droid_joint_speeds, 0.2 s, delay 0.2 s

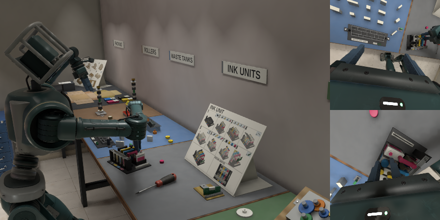R joints 81 8 -86 84 -99 92 111, 454 31 71, 0 0 -100, -59 -81 0, 27. L joints 0 85 47 121 109 -111 35, 316 387 319, 33 -16 -93, -2 -99 16, 110. Torso joints 366. Base. Camera -49 -1510 703, 38 89 -27, 92 -40 -4

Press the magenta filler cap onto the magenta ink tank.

[0.11, 0.01, 0.08, 0.00, 0.09, 0.11, -0.02, 0.76, 0.00, 0.00, 0.00, 0.00, 0.00, 0.00, 0.00, 0.00, 0.000, 0.000, 0.000, 0.00]
